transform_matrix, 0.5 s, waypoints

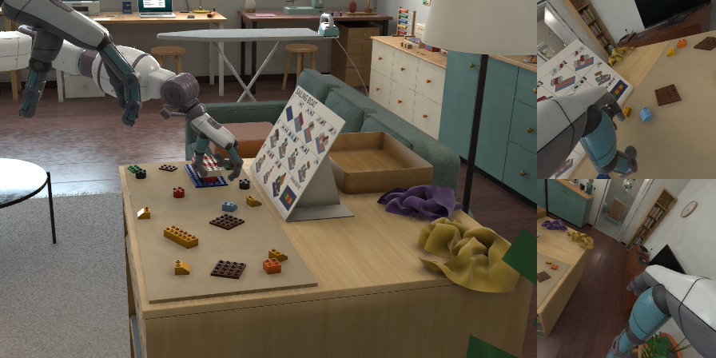R 632 -366 486, -1 -1 -100, 100 0 -1, 119, tips 21 -14 152, 30 130 154, 6 130 155. L 751 482 81, 0 1 -100, -96 27 0, 37, tips 22 -18 143, 23 -98 144, 8 -55 93. Base. Camera 909 -1314 736, -1 94 -35, 100 2 2
right matrix: -0.005 1.000 -0.010 0.632 1.000 0.005 -0.006 -0.366 -0.005 -0.010 -1.000 0.486; gripper: 0.119; thumb: 0.021 -0.014 0.152; index: 0.030 0.130 0.154; middle: 0.006 0.130 0.155
left matrix: -0.273 -0.962 -0.002 0.751 -0.962 0.273 0.011 0.482 -0.010 0.005 -1.000 0.081; gripper: 0.037; thumb: 0.022 -0.018 0.143; index: 0.023 -0.098 0.144; middle: 0.008 -0.055 0.093
base: 0.000 0.000 0.000

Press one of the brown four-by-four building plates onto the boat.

right matrix: -0.005 1.000 -0.009 0.632 1.000 0.005 -0.005 -0.366 -0.004 -0.009 -1.000 0.486
left matrix: -0.587 -0.810 0.001 0.792 -0.810 0.586 0.013 0.335 -0.011 0.007 -1.000 0.068
